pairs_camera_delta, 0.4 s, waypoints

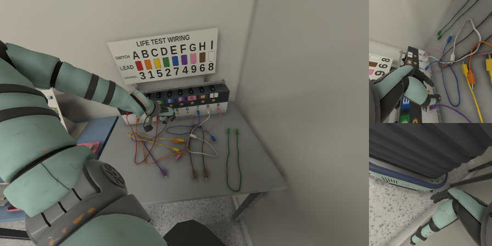R 315 881 432, 27 92 27, -18 -23 96, 81, tips 13 -10 103, 18 89 104, 3 90 105. L -76 -10 589, -5 47 88, -89 38 -26, 12, tips 13 -22 104, 13 -57 106, 6 -36 62. Base. Head 41 37. Camera 1347, -10 -72 -68

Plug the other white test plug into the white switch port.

R: position x=+0 y=+0 z=+0 thumb thumb_x=+0 thumb_y=+0 thumb_z=+0 index index_x=+0 index_y=+0 index_z=+0 middle middle_x=+0 middle_y=+0 middle_z=+0 | L: position x=+89 y=+31 z=+3 rotation rx=-0.8 ry=-19.7 rz=-18.0 grip=+1 thumb thumb_x=+0 thumb_y=+0 thumb_z=+0 index index_x=-1 index_y=+0 index_z=-1 middle middle_x=+0 middle_y=+0 middle_z=+0 | base forward=+0 left=+0 turn_left=+0.0
